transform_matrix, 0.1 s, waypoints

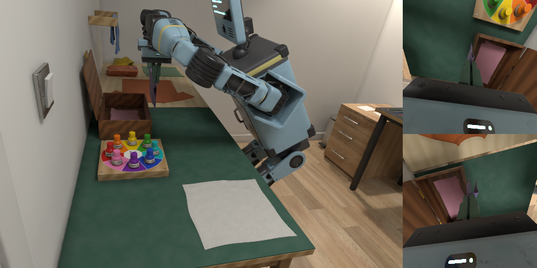R 527 -141 239, -1 0 -100, -100 -8 1, 3. L 510 83 238, -1 0 -100, 100 8 -1, 2. Base. Camera 565 1166 551, -22 -87 -44, -98 19 11
right matrix: 0.078 -0.997 -0.012 0.527 -0.997 -0.078 -0.001 -0.141 0.001 0.012 -1.000 0.239; gripper: 0.003
left matrix: -0.076 0.997 -0.005 0.510 0.997 0.076 -0.002 0.083 -0.001 -0.005 -1.000 0.238; gripper: 0.002
base: 0.000 0.000 0.000

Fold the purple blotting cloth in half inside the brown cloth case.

right matrix: 0.114 -0.994 0.002 0.553 -0.994 -0.114 0.000 -0.140 0.001 -0.002 -1.000 0.224
left matrix: -0.104 0.995 -0.003 0.537 0.995 0.104 0.000 0.084 0.000 -0.003 -1.000 0.223; gripper: 0.003
